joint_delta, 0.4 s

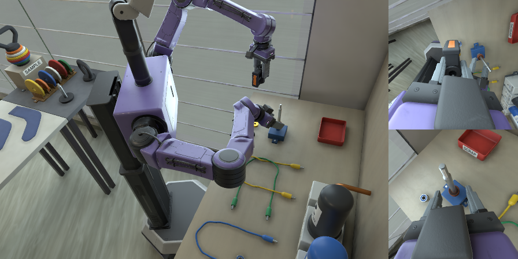R joints 95 32 75 113 -117 -66 92, 547 1 956, 64 30 -71, 42 -91 0, 60. L joints 151 18 32 93 -7 -85 95, 508 155 1106, 0 0 -100, 60 -80 0, 35. Torso joints 748. Base. Camera 325 -840 1838, -10 69 -72, 99 0 -14

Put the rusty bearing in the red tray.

R478474491449475531486486 L501500500500500500500475
